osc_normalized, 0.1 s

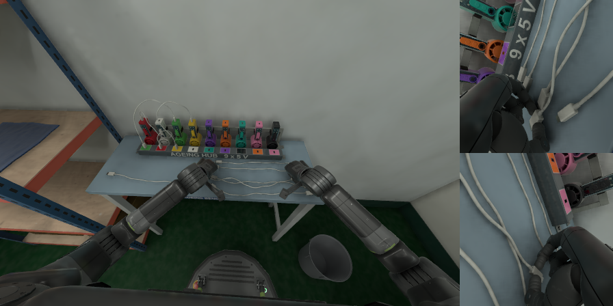R 454 -255 -1, 15 -35 -92, 92 39 0, 2, tips 17 35 106, 19 58 107, 6 45 62, -10 43 56, -22 42 51. L 445 129 -1, 18 33 -93, -88 47 0, 4, tips 18 -34 106, 18 -60 108, 6 -45 63, -10 -42 56, -22 -42 51. Base. Camera 89 4 579, 65 4 -76, 5 -100 0

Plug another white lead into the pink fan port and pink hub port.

[0.001, -0.004, 0.005, -0.113, -0.034, 0.001, 0.92, -0.002, -0.011, 0.000, -0.001, 0.013, -0.002, 0.000, 0.000, 0.000, 0.000, 0.000, 0.000, 0.000, 0.000, 0.000, 0.002, 0.000, 0.008, 0.100, -0.044, -0.001, 0.87, 0.000, 0.000, 0.000, -0.005, -0.006, -0.001, 0.000, 0.000, 0.000, 0.000, 0.000, 0.000, 0.000, 0.000, 0.000, 0.000, 0.000, 0.000]
